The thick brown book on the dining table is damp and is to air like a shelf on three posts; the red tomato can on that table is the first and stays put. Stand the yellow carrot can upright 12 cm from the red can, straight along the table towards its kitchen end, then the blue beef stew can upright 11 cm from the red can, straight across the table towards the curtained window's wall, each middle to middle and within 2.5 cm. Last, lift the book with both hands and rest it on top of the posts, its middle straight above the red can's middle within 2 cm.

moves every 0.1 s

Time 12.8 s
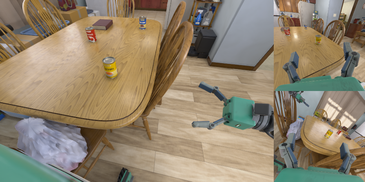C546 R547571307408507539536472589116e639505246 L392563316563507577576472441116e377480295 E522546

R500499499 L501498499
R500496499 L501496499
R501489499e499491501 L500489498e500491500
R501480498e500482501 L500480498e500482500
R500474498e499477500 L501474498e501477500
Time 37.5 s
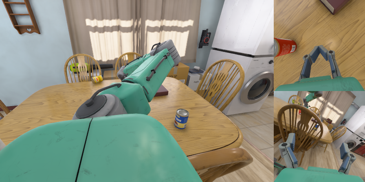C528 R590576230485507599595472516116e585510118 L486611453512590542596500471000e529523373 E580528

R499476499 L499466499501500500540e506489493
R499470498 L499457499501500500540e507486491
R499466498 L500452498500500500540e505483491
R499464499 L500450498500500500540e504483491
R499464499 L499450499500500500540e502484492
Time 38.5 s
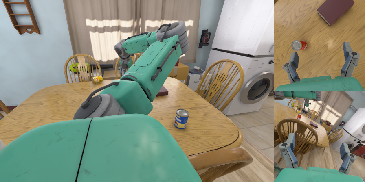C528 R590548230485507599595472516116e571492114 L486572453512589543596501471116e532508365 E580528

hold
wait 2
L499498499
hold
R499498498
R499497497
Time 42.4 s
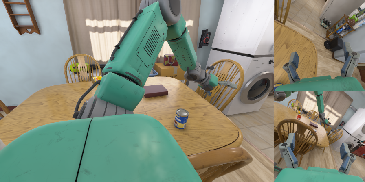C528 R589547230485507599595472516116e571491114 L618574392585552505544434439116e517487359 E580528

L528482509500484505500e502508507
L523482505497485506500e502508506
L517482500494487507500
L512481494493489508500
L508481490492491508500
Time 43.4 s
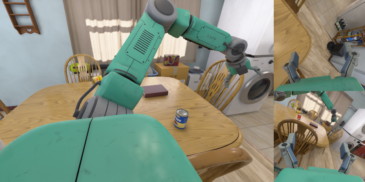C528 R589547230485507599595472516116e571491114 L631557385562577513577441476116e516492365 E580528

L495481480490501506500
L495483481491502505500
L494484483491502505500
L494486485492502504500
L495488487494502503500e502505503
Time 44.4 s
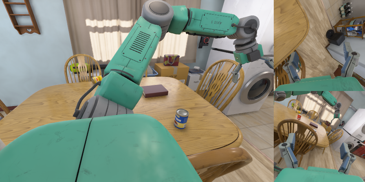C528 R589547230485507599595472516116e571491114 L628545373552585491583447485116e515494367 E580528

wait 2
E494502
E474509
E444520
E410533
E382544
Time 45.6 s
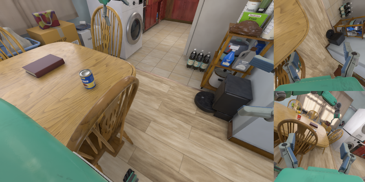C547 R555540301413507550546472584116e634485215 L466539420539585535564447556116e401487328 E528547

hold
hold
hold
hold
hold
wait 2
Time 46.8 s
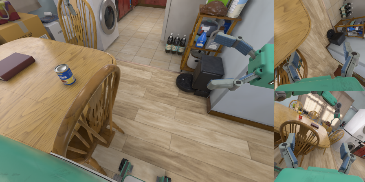C550 R544539309407507536533472590116e635483235 L439538414534585541555447565116e389486314 E520550

B464496508
B458496509
B452495510
B447495512
B442494513
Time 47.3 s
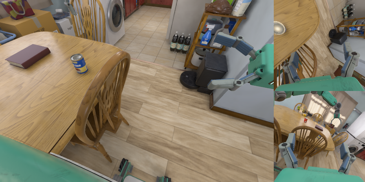C550 R544539309407507536533472590116e636484236 L439538414534585541555447565116e389486316 E520550

B437494514
B434493514
B432493515
B430493516
B429493516
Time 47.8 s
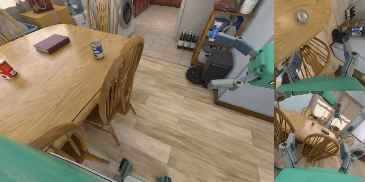C550 R544539309407507536533472590116e636484237 L439538414534585541555447565116e390486317 E520550

B429493515
B429492515
B431492516
B433493515
B436494514
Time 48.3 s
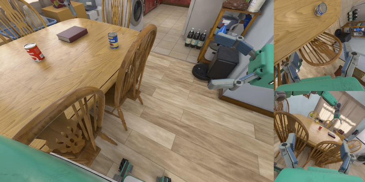C550 R544539309407507537533472590116e636484238 L440538414534585541555447564116e390486317 E520550

B440494513
B444494513
B449495511
B455496510
B462496509
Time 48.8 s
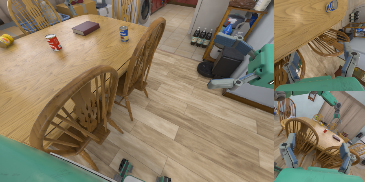C550 R544539309407507537533472590116e635484237 L439537414534585541555447564116e389486316 E520550

B469497507
B475498505
B482498504
B490499502
hold
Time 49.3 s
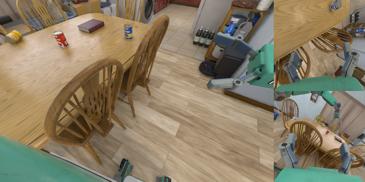C550 R544539309407507537533472590116e635484236 L439537414534585541555447564116e388486314 E520550

B497502500
B494504499
B489507497
B485509496
B480511496
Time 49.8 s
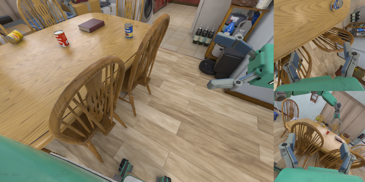C550 R544539309407507536533472590116e635484236 L439537414534585541555447565116e388486314 E520550

B476513496
B472516494
B469518493
B466520493
B462522492
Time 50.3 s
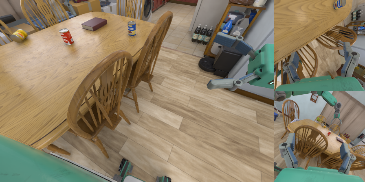C550 R544539309407507536533472590116e636484237 L439538414534585541555447565116e389486314 E520550

B459524491
B455525491
B453527490
B450529490
B447531489
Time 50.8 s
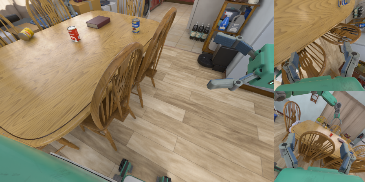C550 R544539309407507536533472590116e636484238 L439537414534585541555447565116e389486315 E520550

B445532488
B443533488
B441534488
B439535487
B438536487
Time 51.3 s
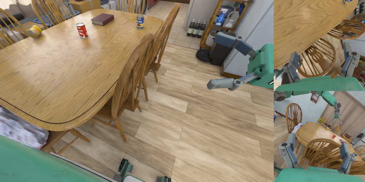C550 R544539309407507536533472590116e634484235 L439538414534585541555447565116e388486313 E520550

B437537487
B436538487
B436538486
B435538486
B435538486
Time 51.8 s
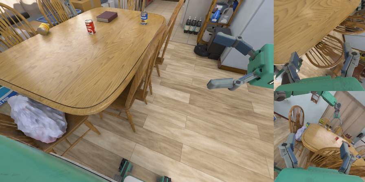C550 R544539309407507536533472590116e634484235 L439538414534585541555447565116e388486313 E520550

B435538487
B436537487
B437537487
B437536486
B439536487
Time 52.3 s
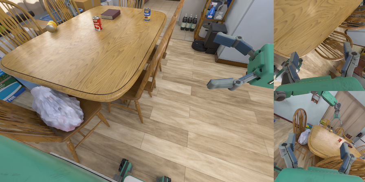C550 R544539309407507537533472590116e637484238 L439538414534585541555447565116e391486315 E520550

B440535488
B442534488
B444532488
B446531488
B448530489
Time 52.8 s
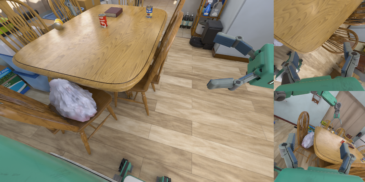C550 R544539309407507537533472590116e637484238 L439538414534585541555447565116e390486315 E520550

B451529490
B454527490
B457525491
B460523492
B464521492
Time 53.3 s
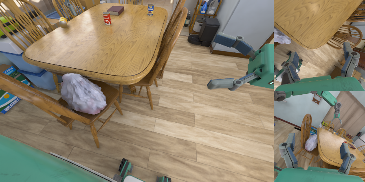C550 R544539309407507537533472590116e637484237 L440538414534585541555447565116e390486315 E520550

B467519493
B471517494
B474514495
B478512496
B482510496
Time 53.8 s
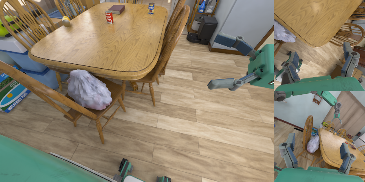C550 R544539309407507537533472590116e636484236 L440538414534585541555447565116e390486314 E520550

B487508497
B491506498
B495503499
B498502499
B498505499
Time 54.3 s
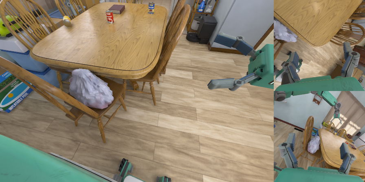C550 R544539309407507537533472590116e635484235 L440538414534585541555447565116e389486313 E520550

B497511497
B495518495
B493525493
B491531492
B490536490
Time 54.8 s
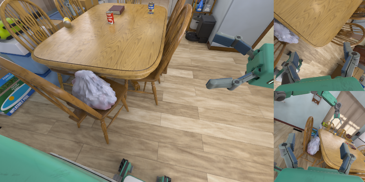C550 R543539309407507536533472590116e635483236 L438537414533585541555447565116e388486313 E520550

B489542488
B487547487
B485551486
B484555485
B484559483
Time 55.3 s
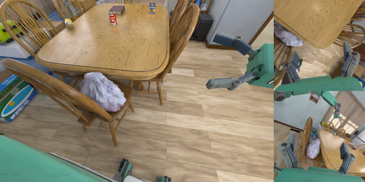C550 R543539309407507536533472590116e637484236 L439537414534585541555447565116e389486313 E520550

B483563482
B482566482
B481568482
B481569481
B481570480
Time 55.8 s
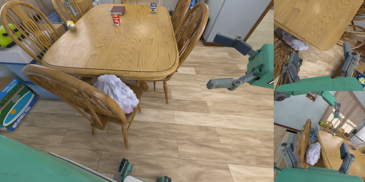C550 R544539309407507537533472590116e638484236 L439538414534585541555447565116e391486312 E520550

B481570481
B481569481
B481568481
B482567481
B483565482
